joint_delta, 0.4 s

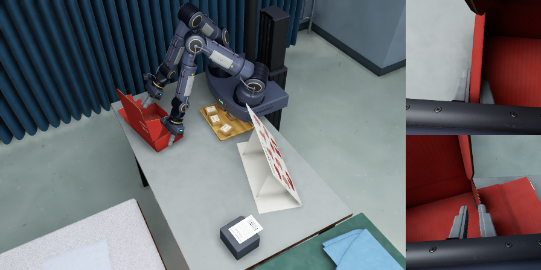R joints -46 57 -42 116 -3 -20 23, 546 -106 900, 70 2 -72, 5 -100 1, 16. L joints -38 66 -34 108 34 -4 2, 510 119 800, 42 10 -90, 24 -97 1, 9. Torso joints 544. Base. Camera 827 1350 2132, -26 -64 -72, -90 43 -6

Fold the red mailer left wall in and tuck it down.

R500498500499499504500500 L516523521503499443504499 T499 B500500500
